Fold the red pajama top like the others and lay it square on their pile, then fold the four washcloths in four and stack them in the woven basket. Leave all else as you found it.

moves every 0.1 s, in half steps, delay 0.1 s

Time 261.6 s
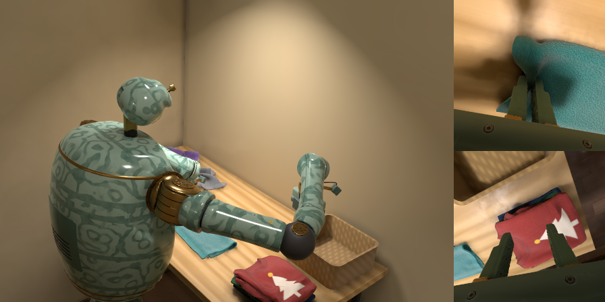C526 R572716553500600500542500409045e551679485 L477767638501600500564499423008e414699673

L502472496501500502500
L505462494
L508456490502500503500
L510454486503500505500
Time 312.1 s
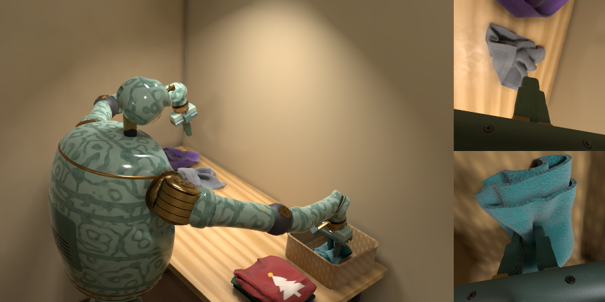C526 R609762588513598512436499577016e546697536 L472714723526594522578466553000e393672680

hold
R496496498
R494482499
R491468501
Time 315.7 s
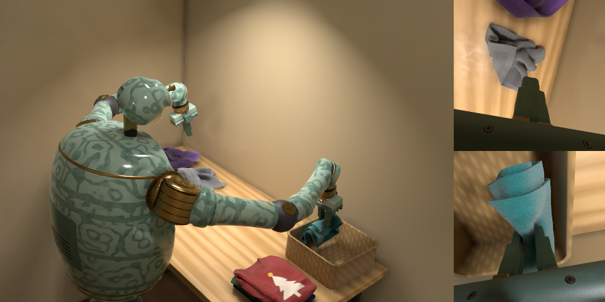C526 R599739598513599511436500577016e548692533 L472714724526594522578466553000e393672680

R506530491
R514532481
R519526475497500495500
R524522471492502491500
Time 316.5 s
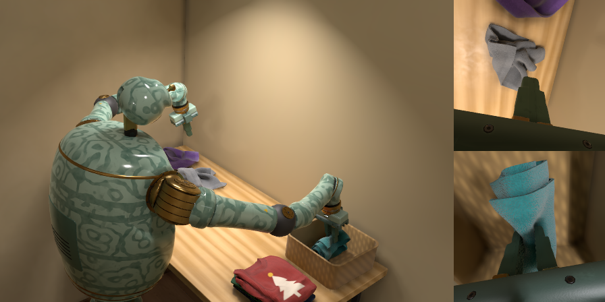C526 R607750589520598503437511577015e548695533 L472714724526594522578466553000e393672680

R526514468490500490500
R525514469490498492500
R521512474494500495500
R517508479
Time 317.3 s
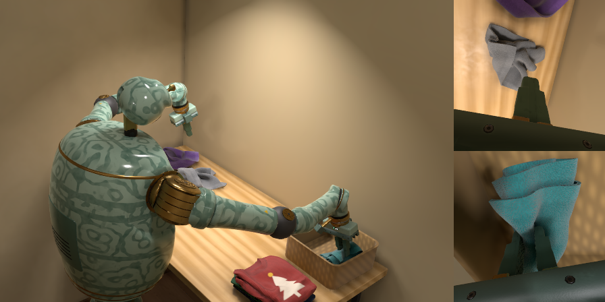C526 R615755578526596496438520576015e548696531 L472714724526594522578466553000e393672680

hold
hold
hold
R498504504501500502500
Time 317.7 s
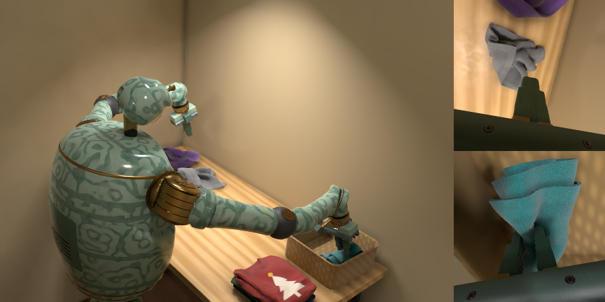C526 R615755578526596495438521576015e548696531 L472714724526594522578466553000e393672680

R495512506505500504500
R492514510507500507500
R492514510508498509500
R491512511510498508500
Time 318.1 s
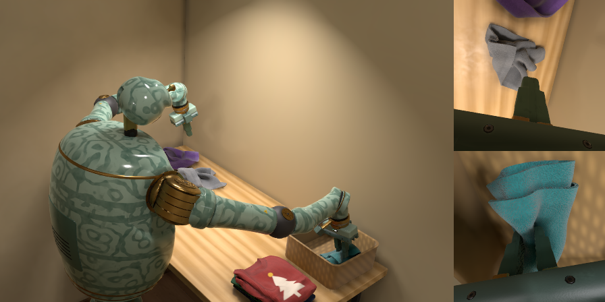C526 R614758580522597499437515576015e547696532 L472714723526594522578466553000e393672680

R490510510510500508500
R491508508510500508500
R491508508511500509500
R493506507510500508500
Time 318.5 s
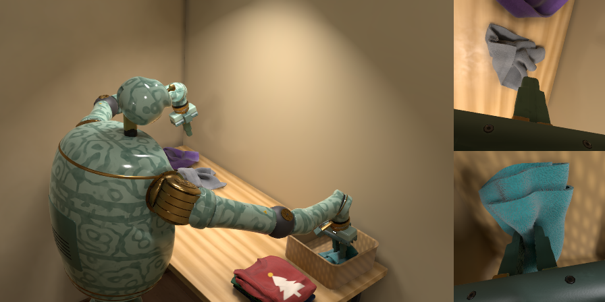C526 R612760582517598507436506577015e547697533 L472714723526594522578466553000e393672680

R495504506506500505500
R495504503503500505500
R497502502
hold
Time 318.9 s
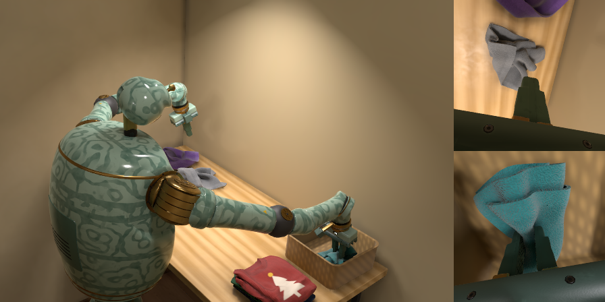C526 R612760583514599510436501577015e547697533 L472714723526594522578466553000e393672680

hold
R497502502503500501535
hold
hold
hold
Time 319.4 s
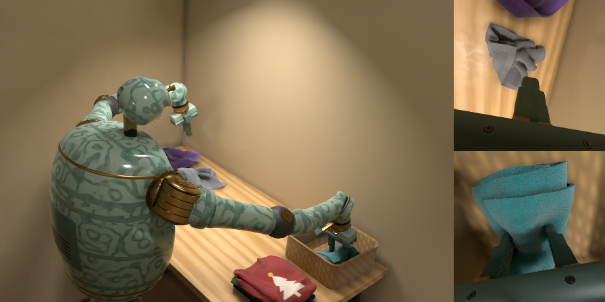C526 R611761583513598511436500577050e547697533 L472714724526594522578466553000e393672680

hold
hold
hold
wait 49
R499486498
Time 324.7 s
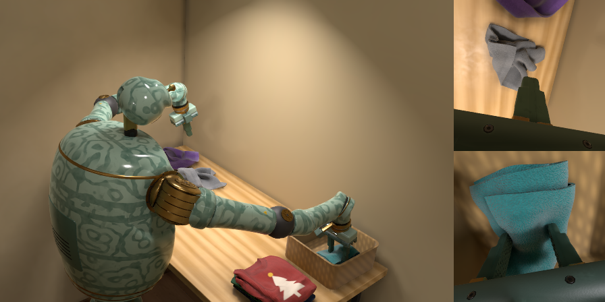C526 R611761583513598511436500577050e547697533 L472714724526594522578466553000e393672680

R501470497
R499458496
R498448494498498501500
R497446488497494502500
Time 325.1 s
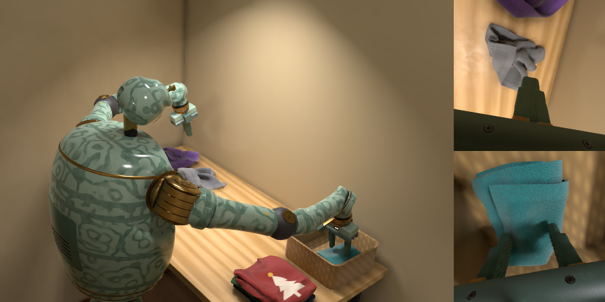C526 R611754583513598511436500577050e548696530 L472714724526594522578466553000e393672680

R495446486495488503500
R494448480493482505500
R491452477493482505500
R493460478495486503500
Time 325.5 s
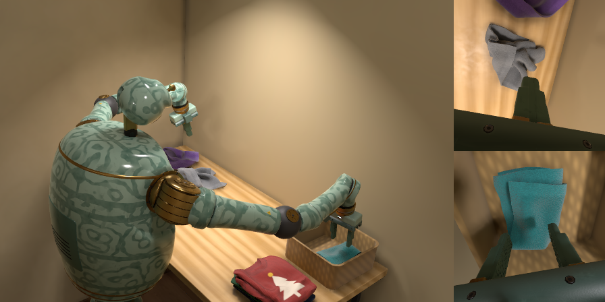C526 R610742579510599508428501570050e550693526 L472714724526594522578466553000e393672680

R495470482497490502500
R497484488497494502500
hold
hold
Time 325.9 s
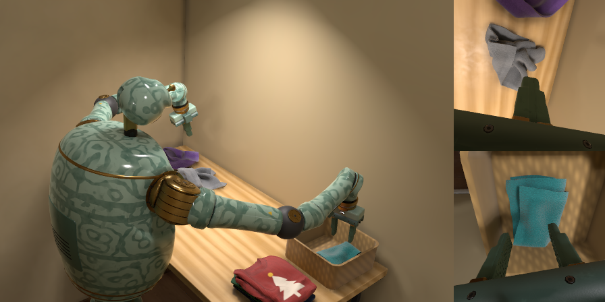C526 R609737576508599507424502565050e551691523 L472714724526594522578466553000e393672680

hold
hold
R505510504502504499487
R514524507505510497500
R520536508507514495500
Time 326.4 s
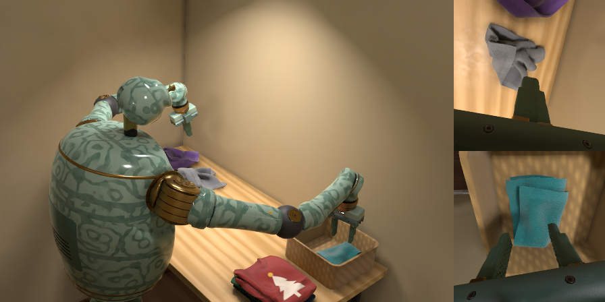C526 R610738576508599507425502566046e551691524 L472714723526594522578466553000e393672680

R520544508507516495500
R514548507507516495500
R511550505507516495500
R505550504505510497500
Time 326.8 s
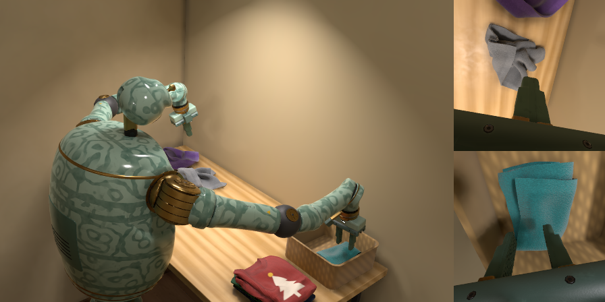C526 R614747578512599510433500574037e550693528 L472714724526594522578466553000e393672680

R502550499
R500542500
R500532500499500498500
R499516498
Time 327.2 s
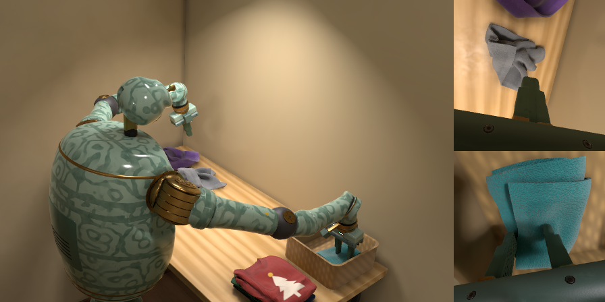C526 R615758578513598512436500577037e548696530 L472714724526594522578466553000e393672680

R500504500
hold
hold
hold
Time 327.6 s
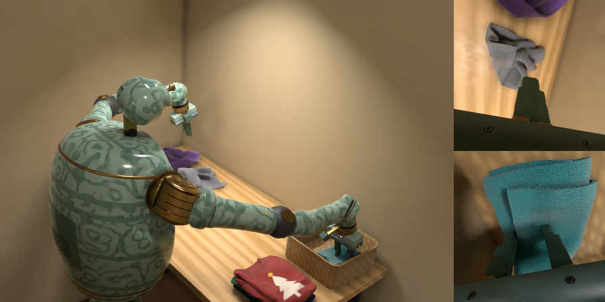C526 R615760578514598511436500577037e548696532 L472714724526594522578466553000e393672680

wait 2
R500502500
hold
R500502500
hold
R500502500
hold
R500504500
hold
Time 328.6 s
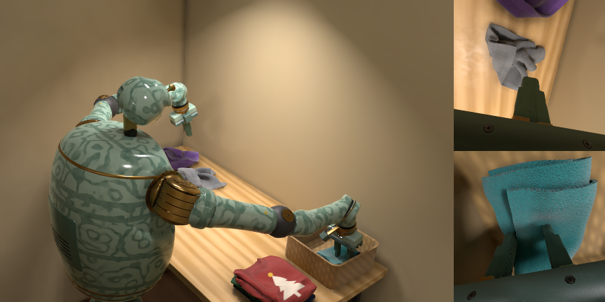C526 R615761578514598511436500577037e547696532 L472714723526594522578466553000e393672680

hold
hold
R502502499500500500490
R502502499500500500490
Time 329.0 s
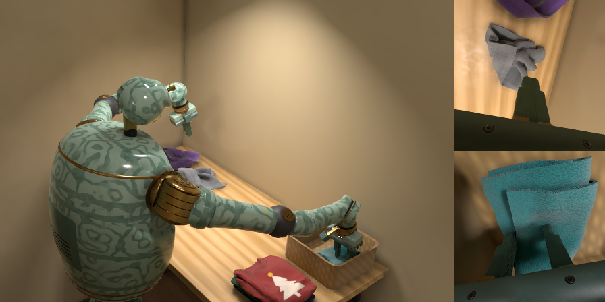C526 R615761578514598511436500577033e547696532 L472714723526594522578466553000e393672680

R500500500500500500490
R499500498500500500490
R501502497499500498491
R502502499499500498491
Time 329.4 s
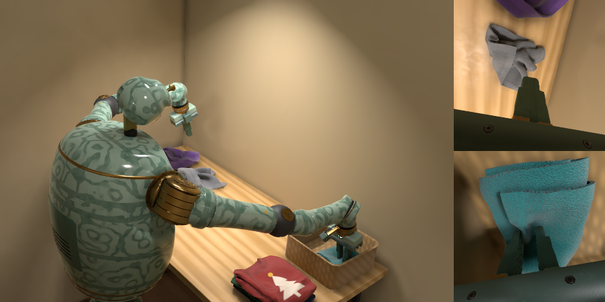C526 R615761579513598511436500577018e547696533 L472714724526594522578466553000e393672680

R502502499500500500492
R499502498
R499502498
hold
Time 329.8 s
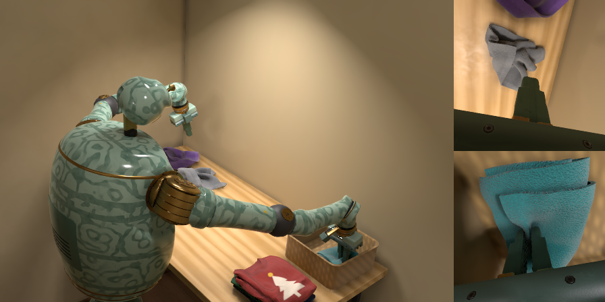C526 R615761578514598511436500577008e547696533 L472714724526594522578466553000e393672680

R500502500
R500504500
hold
hold
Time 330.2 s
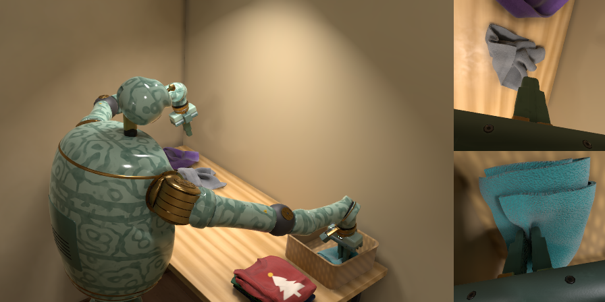C526 R615762578514598511436500577008e547696534 L472714724526594522578466553000e393672680

hold
hold
hold
R500504500
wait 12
R502504499
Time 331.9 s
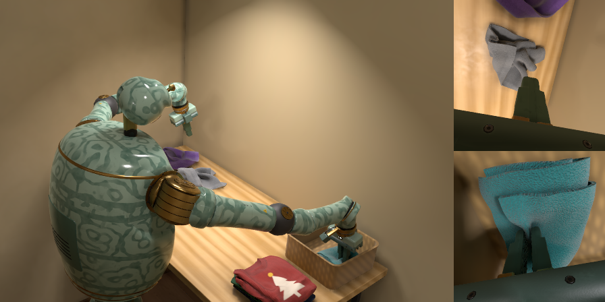C526 R615762579514598511436500577008e547695534 L472714724526594522578466553000e393672680

hold
R499504498
hold
hold
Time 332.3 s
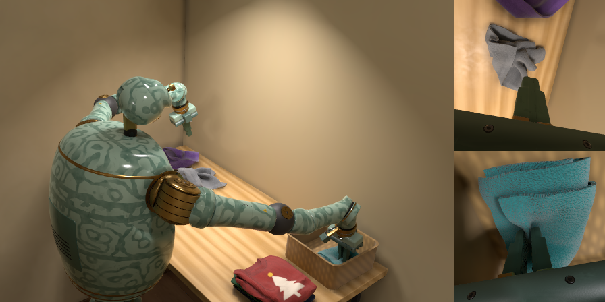C526 R615762579514598511436500577008e547695534 L472714724526594522578466553000e393672680

hold
hold
R500504500500500500495
hold
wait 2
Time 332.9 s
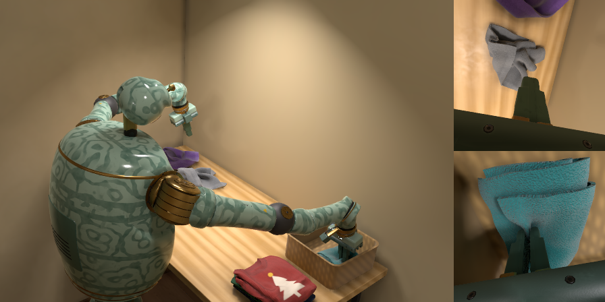C526 R615762579514598511436500577005e547695534 L472714724526594522578466553000e393672680

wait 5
R499494498
R499482498
R499474498
R497466499
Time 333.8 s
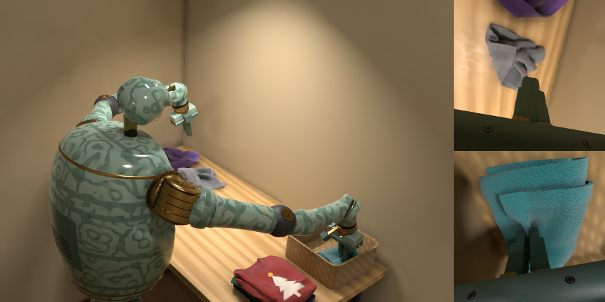C526 R615760578514598511436500577005e547696533 L472714724526594522578466553000e393672680

R498462501
R498458501
R496452501
R496448501
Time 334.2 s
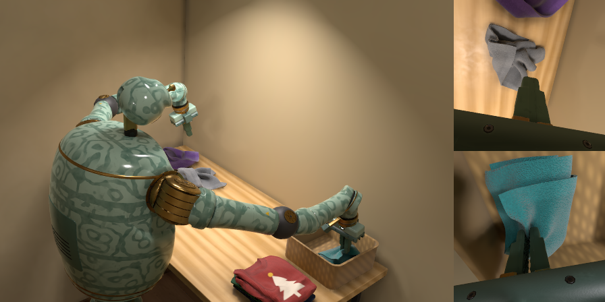C526 R615751579514598511436500577005e549695529 L472714724526594522578466553000e393672680

R496444501
R494440502
R494436502500498500500
R494430502499492498500
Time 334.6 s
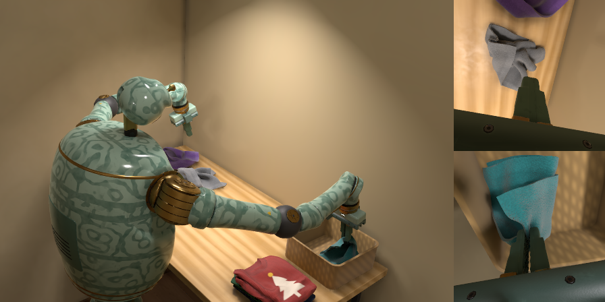C526 R614738579514598511436500577005e551692526 L472714724526594522578466553000e393672680

R492426503499488496500
R489424505501484494500
R486424507501482494500
R486426507499482496500
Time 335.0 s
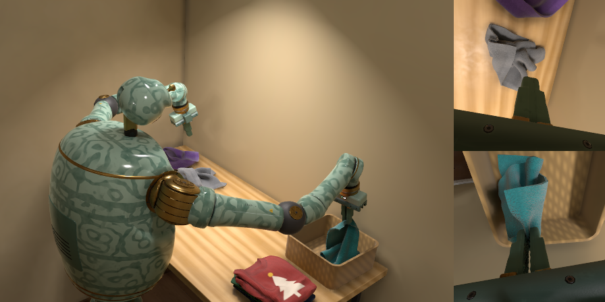C526 R612722580516598513428503570005e552687524 L472714724526594522578466553000e393672680

R484426508499484496500
R482426510498484494500
R482426510498482494500
R481428511501482494500
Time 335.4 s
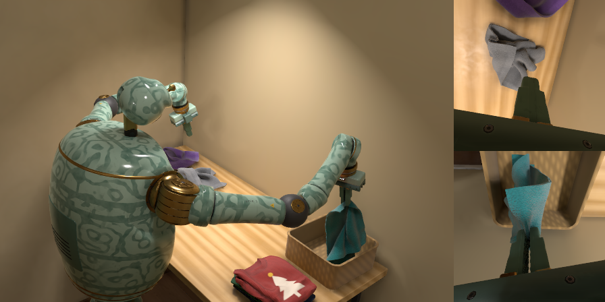C526 R609705582519597514420507560004e553682524 L472714724526594522578466553000e393672680

R479430512501482494500
R477428513498480494500
R474424515497476492500
R471422515498476489500
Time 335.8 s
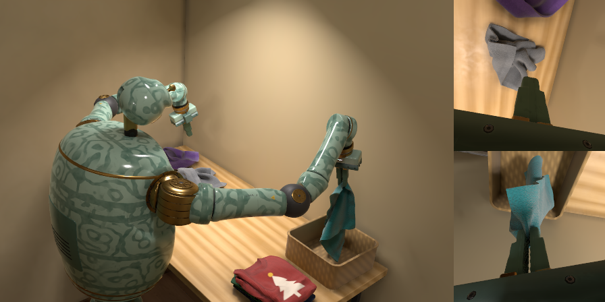C526 R604689585522596517413511547004e554674525 L472714724526594522578466553000e393672680

R467420515498474489500
R464420518496474491500e496446508
R461424521496474491500e493442505
R458432524499474491500e494444502
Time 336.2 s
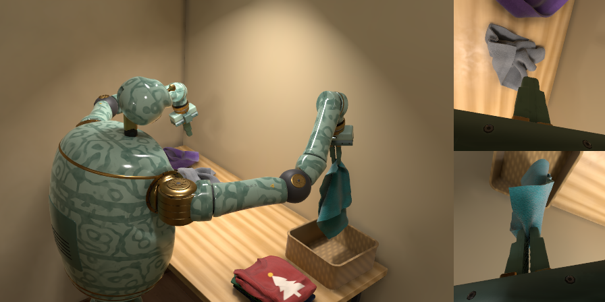C526 R597671589526595519406520529004e553664527 L472714724526594522578466553000e393672680

R456442525499474491500e492456503
R456454525496476491500
R456470528496476491500
R454484529497474492500
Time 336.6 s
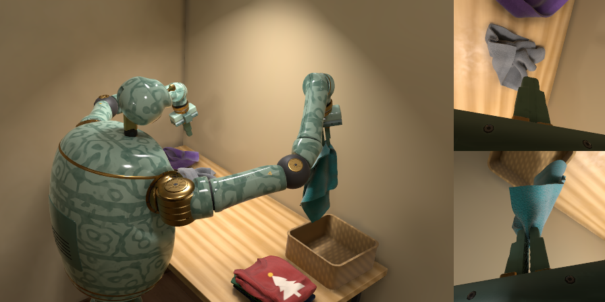C526 R587660595529593522404527510004e552654528 L472714723526594522578466553000e393672680

R451494531495474493500e495486511
R450498534494476495500e492484510
R447498536492476496500e490490524
R444500538492476496500
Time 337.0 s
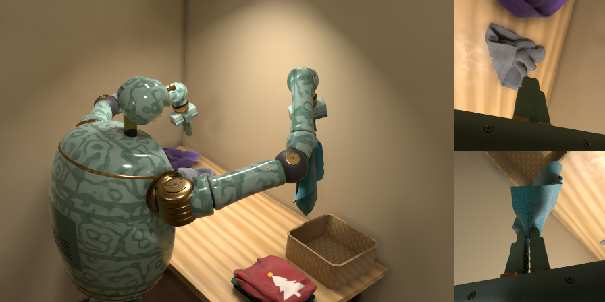C526 R577658603529593524406532491004e550651531 L472714723526594522578466553000e393672680

R445500540493476493500
R445498540494476495500
R445498540494478495500e483484531
R448500540494480495500e483484531
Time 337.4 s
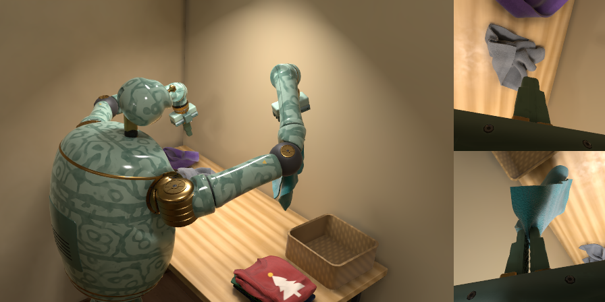C526 R565659612529593524411535472004e547650538 L472714724526594522578466553000e393672680

R451500538495482496500e481492532
R454500536495484496500e479494534
R458498534497484495500
R461498531498486497500
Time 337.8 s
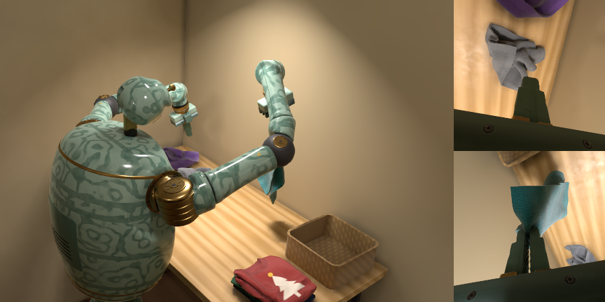C526 R554659621529593523417537459004e543647546 L472714724526594522578466553000e393672680

R465498526498488497500
R468500524498488497500
R473500521499490498500
R478498517499492498500
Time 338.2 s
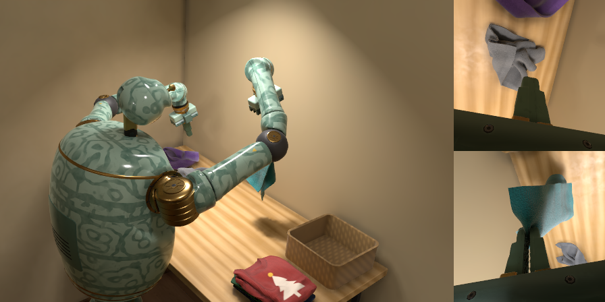C526 R547659627529593524422538450004e539646552 L472714724526594522578466553000e393672680

R487498509
hold
hold
hold
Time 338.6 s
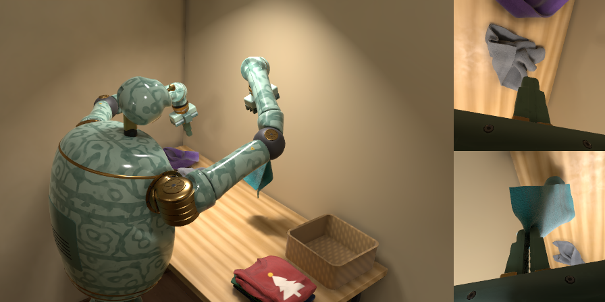C526 R544659629529592524423538448004e537646554 L472714724526594522578466553000e393672680

hold
hold
hold
hold
